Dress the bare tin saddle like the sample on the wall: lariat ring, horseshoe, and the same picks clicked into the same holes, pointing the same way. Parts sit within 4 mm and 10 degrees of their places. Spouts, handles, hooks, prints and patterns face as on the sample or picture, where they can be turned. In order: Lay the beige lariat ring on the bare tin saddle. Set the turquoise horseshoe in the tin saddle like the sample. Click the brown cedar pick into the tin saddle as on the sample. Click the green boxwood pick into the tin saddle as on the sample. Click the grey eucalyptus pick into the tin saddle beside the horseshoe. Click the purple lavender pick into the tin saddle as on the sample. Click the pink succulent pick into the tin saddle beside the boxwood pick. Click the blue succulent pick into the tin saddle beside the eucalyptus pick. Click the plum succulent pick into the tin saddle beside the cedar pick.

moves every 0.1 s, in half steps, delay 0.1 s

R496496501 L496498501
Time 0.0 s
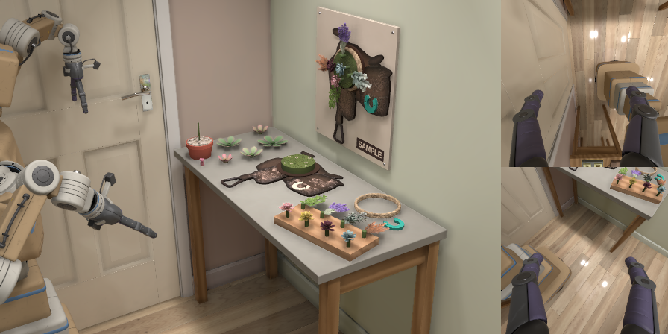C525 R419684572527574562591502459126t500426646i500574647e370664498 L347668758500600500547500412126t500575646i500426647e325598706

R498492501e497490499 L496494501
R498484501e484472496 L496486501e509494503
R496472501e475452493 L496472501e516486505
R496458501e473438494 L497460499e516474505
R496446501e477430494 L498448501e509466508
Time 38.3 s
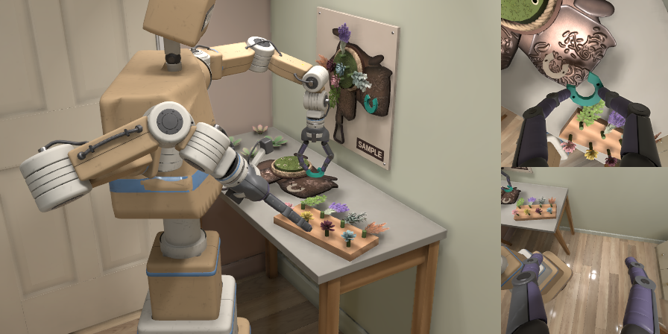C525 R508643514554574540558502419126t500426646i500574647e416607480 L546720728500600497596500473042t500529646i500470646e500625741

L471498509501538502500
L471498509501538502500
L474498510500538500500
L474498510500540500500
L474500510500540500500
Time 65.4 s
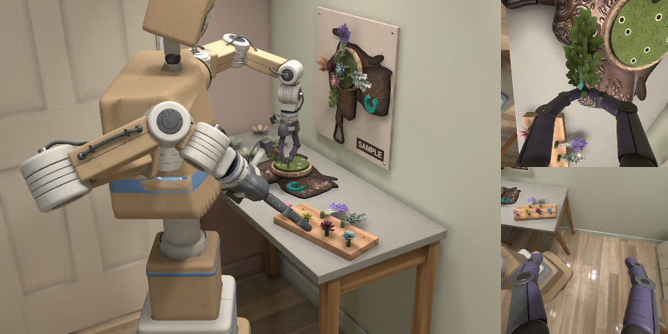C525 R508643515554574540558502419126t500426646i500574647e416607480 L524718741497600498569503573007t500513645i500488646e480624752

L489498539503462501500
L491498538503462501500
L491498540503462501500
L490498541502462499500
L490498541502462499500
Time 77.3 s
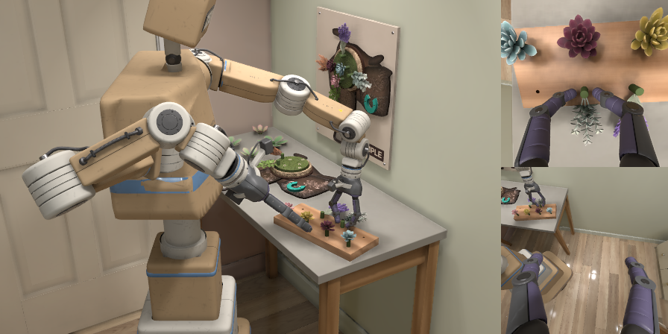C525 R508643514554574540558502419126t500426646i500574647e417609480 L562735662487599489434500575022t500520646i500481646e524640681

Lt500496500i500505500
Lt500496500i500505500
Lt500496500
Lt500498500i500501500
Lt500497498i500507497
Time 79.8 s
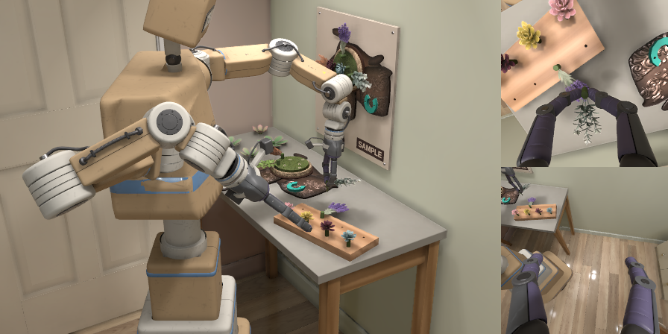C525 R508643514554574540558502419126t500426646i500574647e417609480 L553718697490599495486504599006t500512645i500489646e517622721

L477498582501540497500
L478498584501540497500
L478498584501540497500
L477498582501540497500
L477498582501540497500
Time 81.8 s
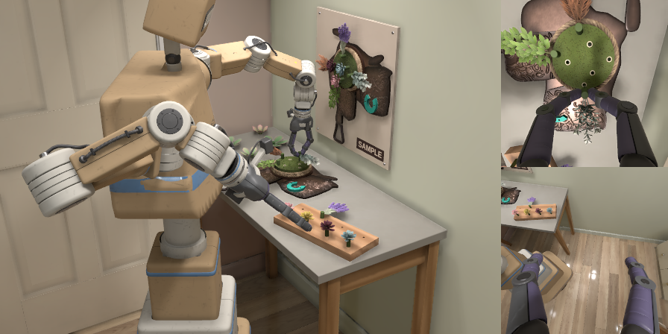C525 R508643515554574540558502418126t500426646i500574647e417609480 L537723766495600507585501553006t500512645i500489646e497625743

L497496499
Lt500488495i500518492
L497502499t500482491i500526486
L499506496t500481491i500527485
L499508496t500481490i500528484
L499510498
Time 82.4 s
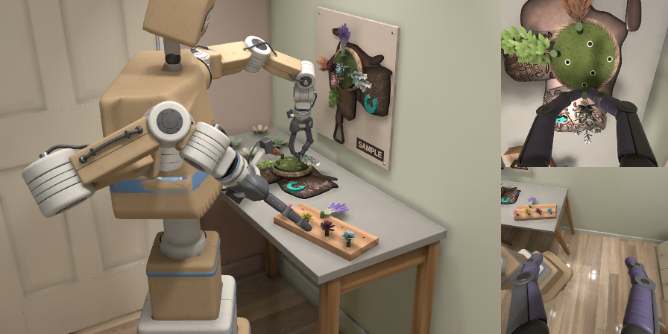C525 R508643515554574540558502419126t500426646i500574647e417609480 L536724766495600508585500553004t500511645i500490646e497626743

L497510499
L497508497
L499508496499498498500
L499510496
L499510498
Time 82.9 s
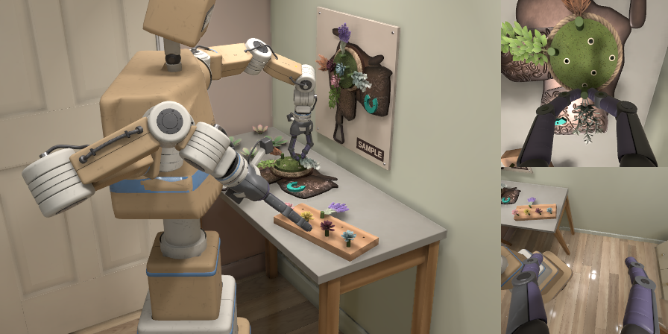C525 R508643515554574540558502419126t500426646i500574647e417609480 L537727765495600507585500553005t500511645i500489646e497628743

L498508501
L498508501
L497508499
L497510499
L497510499
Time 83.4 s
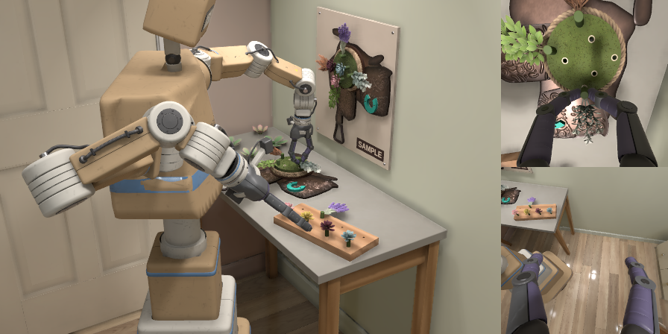C525 R508643515554574540558502419126t500426646i500574647e417609480 L537730765495600507584500554006t500512645i500489646e498630742

L497510499
L500508500
L500508500
L498508501
L497510499
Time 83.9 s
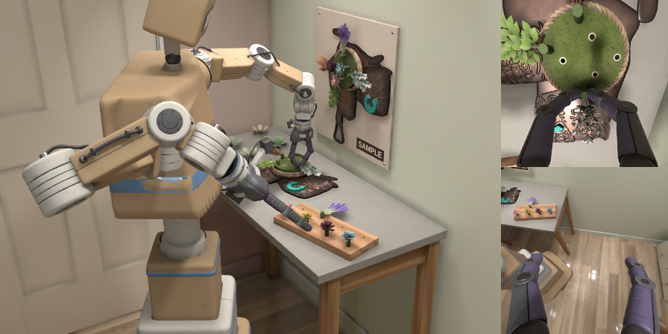C525 R508643515554574540558502419126t500426646i500574647e417609480 L537733765495600507584500554006t500512645i500489646e499632740

L497512499
hold
L498498501
hold
hold
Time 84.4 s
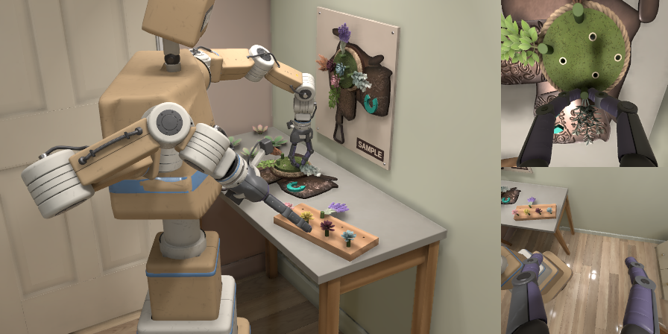C525 R508643514554574540558502419126t500426646i500574647e417609479 L537733765495600507584500554006t500512645i500489646e499632740

hold
hold
hold
L497496499
L497494499
L498494501
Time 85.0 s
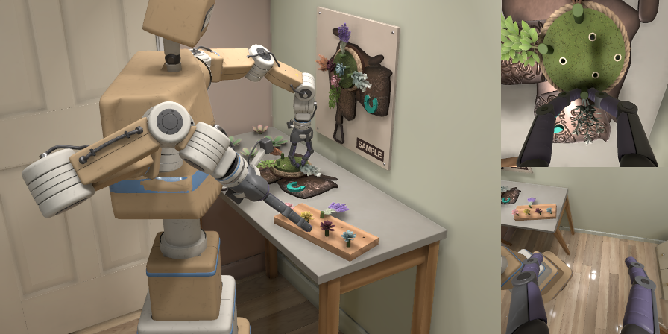C525 R508643514554574540558502419126t500426646i500574647e417609480 L537733765495600507584500554006t500512645i500489646e499632740

L498494501
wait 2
Lt500490496i500516493
Lt500499500i500501500
Lt500502500i500498500
Lt500504500i500496500
Lt500506500i500494500
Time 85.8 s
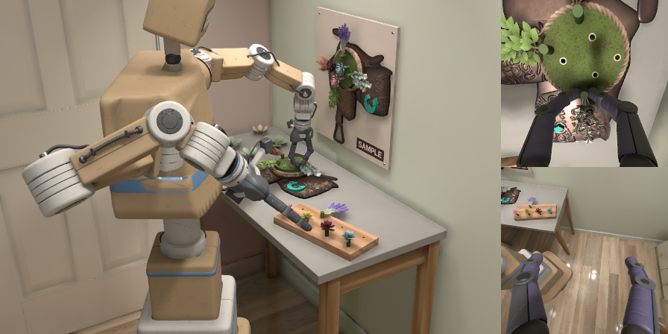C525 R508643515554574540558502419126t500426646i500574647e417609480 L537733765495600507584500554010t500514646i500487647e499632741

Lt500507500i500493500
Lt500504500i500495500
hold
L497486499
L497466499
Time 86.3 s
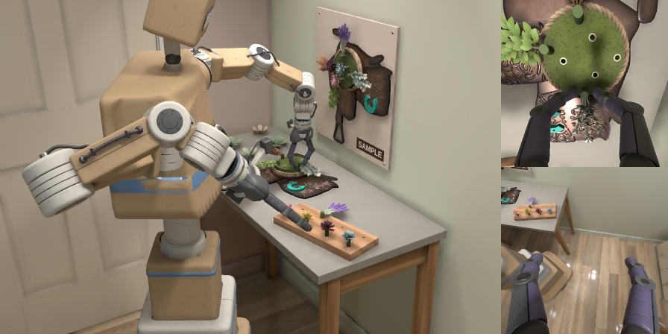C525 R508643515554574540558502419126t500426646i500574647e417609480 L537733765495600507584500554023t500521645i500480646e499632741

L500454481500508500500
L504456451502522499500
L508466424501534497500
L509480414501538497500
L508490412501540497500
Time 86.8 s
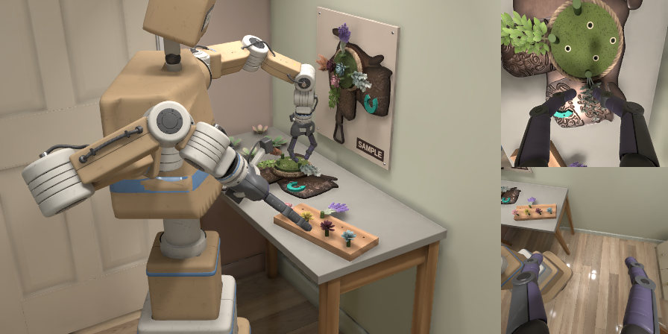C525 R508643515554574540558502419126t500426646i500574647e417609480 L538724756497600509591499541024t500520645i500480646e495625745

L508496412501540497500
L508498412501540497500
L507498414503540497500
L506498412504540499500
L508498412504540499500e535496472
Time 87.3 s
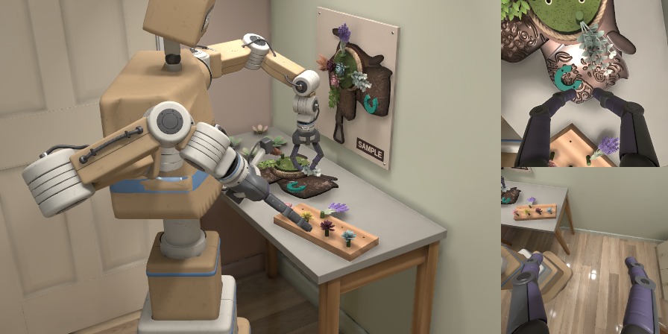C525 R508643515554574540558502419126t500426646i500574647e417609480 L540723734504599511600496507024t500520645i500480646e497624743

L509498414504540499500e540496467
L509498414504540499500e543496462
L507498414504538499500
L508498412506538498500
L509498414506540498500
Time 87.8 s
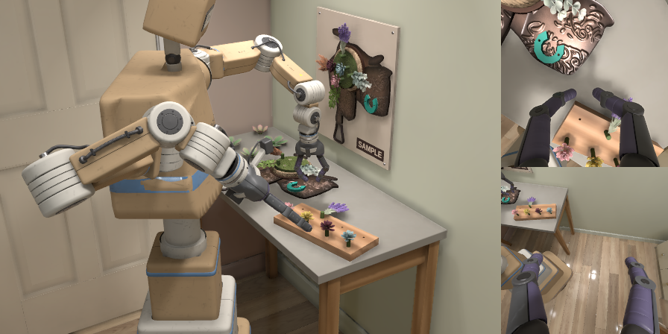C525 R508643514554574540558502418126t500426646i500574647e417608480 L543723711509599513596495471024t500520645i500480646e507623734

L509498414506540500500
L508498416506538500500
L509500414508538500500
L507500422508536500500
L505500436506530500500
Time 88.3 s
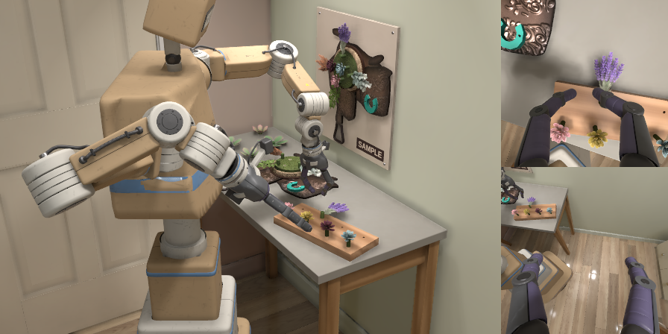C525 R508643514554574540558502418126t500426646i500574647e417608480 L546723688515598516579498439024t500520645i500480646e519624717

L502500453504522499500
L501500468502514499500
L501500483502508499500e508496479
L500500494
hold
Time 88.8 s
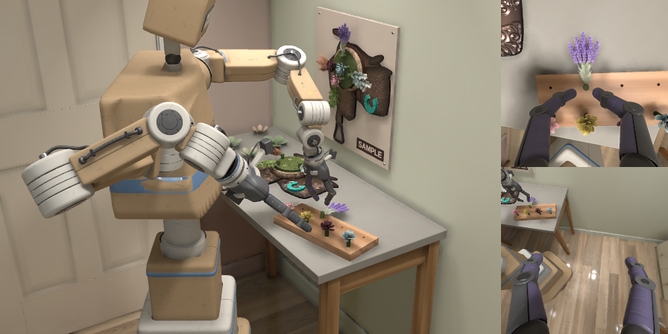C525 R508643514554574540558502418126t500426646i500574647e417608480 L547724676518597517567501426024t500520645i500480646e523625706

hold
hold
L499516503498498501500
L499536503497496499500
L499542503
L498538501497498499500
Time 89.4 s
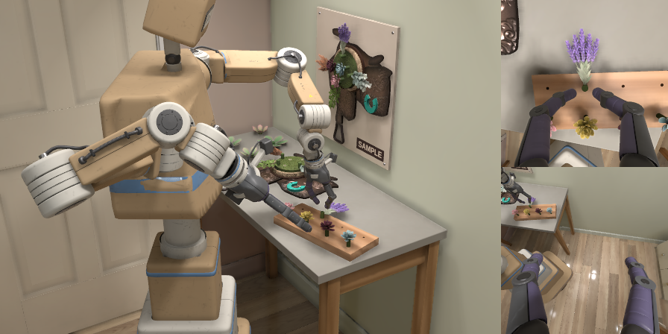C525 R508643514554574540558502419126t500426646i500574647e417608480 L547727676518597516568500427024t500520645i500480646e523627706

L498530501
L499522503
L499510503
L498502501500500500500
hold
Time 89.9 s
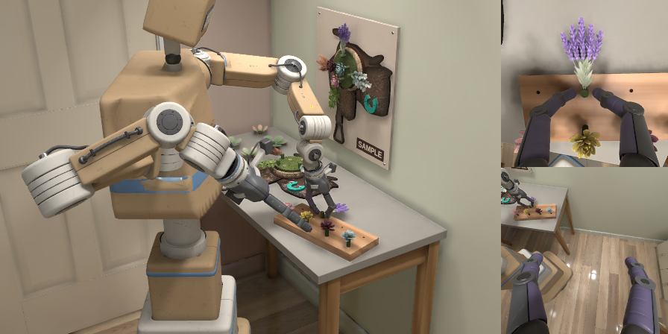C525 R508643514554574540558502419126t500426646i500574647e417608480 L547735676518597516568499427024t500520645i500480646e523633705

Lt500497500i500505500
hold
Lt500497501
Lt500497501i500505500
Lt500496500i500505500
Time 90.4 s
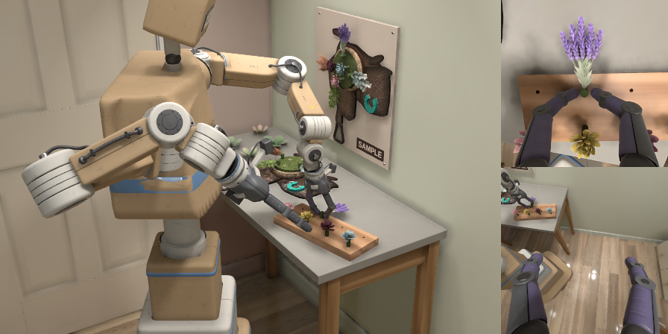C525 R508643514554574540558502418126t500426646i500574647e417608480 L547735676518597516568500427017t500518646i500484646e523633704

Lt500495500
Lt500495500i500505500
Lt500499500i500502500
Lt500496498i500509497
Lt500492496i500515493
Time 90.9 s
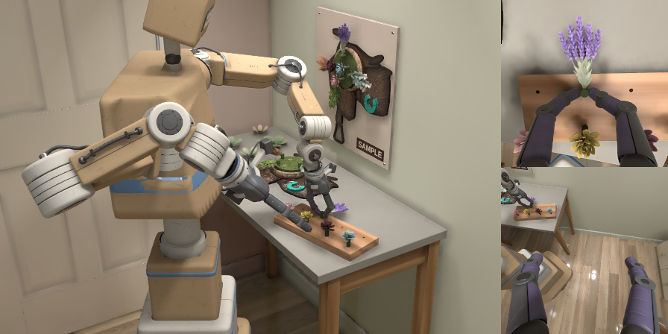C525 R508643514554574540558502419126t500426646i500574647e417608480 L547735676518597516569500427009t500514647i500487647e523633704

Lt500488495i500518491
Lt500489495
Lt500488495i500518492
Li500517492
hold
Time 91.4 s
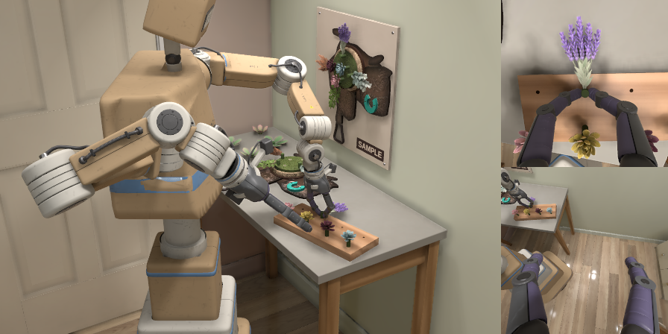C525 R508643514554574540558502419126t500426646i500574647e417608480 L547735676518597516569500427006t500513646i500489646e523633704

hold
hold
hold
L500498500
hold
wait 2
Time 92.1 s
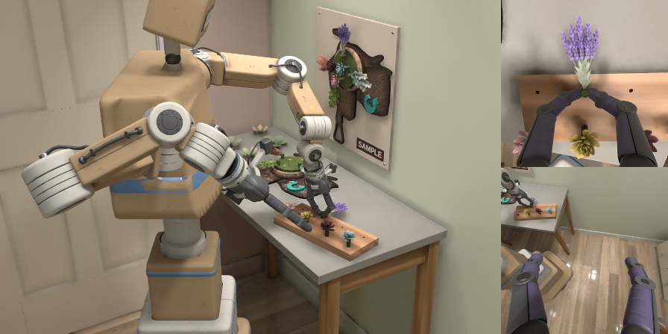C525 R508643514554574540558502419126t500426646i500574647e417608480 L547735676518597516568500427005t500512645i500489646e523633704

L499478503
L497456505
L497436511
L496430526
L495436558502504499500
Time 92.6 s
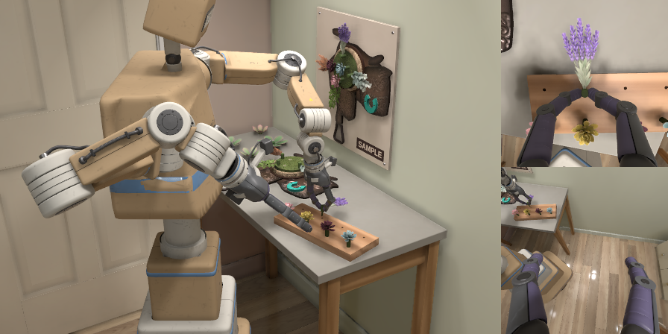C525 R508643514554574540558502419126t500426646i500574647e417608480 L547728676518597516568499427005t500512645i500490646e523628707

L492452590502506499500
L490474610502506499500e454470589
L488488619501506497500
L488496619501508497500
L489498614501508497500
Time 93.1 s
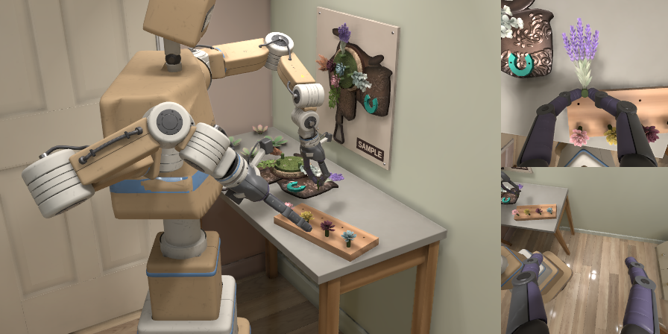C525 R508643514554574540558502419126t500426646i500574647e417609480 L546717699520597516565499424005t500512645i500490646e513619727

L492498616501508497500
L490498616501506497500
L490498616503506497500
L488498617503508497500
L490498616501508497500
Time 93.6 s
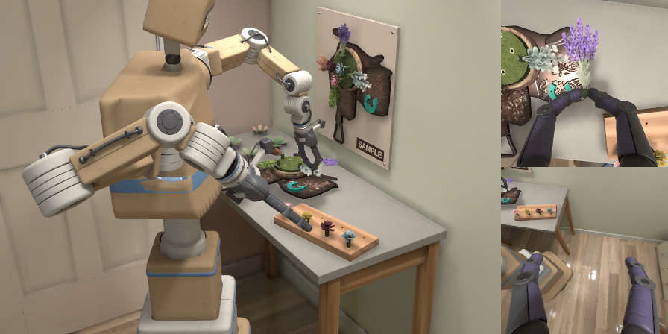C525 R508643514554574540558502419126t500426646i500574647e417609480 L544717729523596516560499420005t500512645i500490646e493619746

L490498616502508499500
L490498616504508499500
L489498614503508497500
L489500612503508497500
L489502608503506497500
